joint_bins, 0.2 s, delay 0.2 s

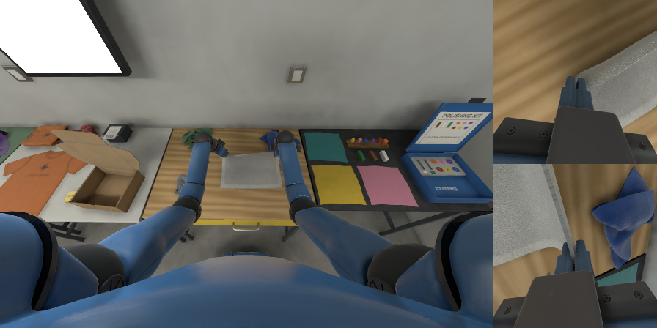R joints -5 27 74 -2 -78 -85, 679 -170 921, 38 0 -92, 92 0 38, 7. L joints -3 27 71 18 -77 -40, 678 121 920, 35 -31 -88, -67 -74 0, 3. Torso joints 748. Base. Head 0 56. Camera 102 0 1661, 56 0 -83, 0 -100 0

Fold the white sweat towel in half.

127 109 150 126 137 130 0 127 120 139 128 123 127 1 128 128 128 128 128 128
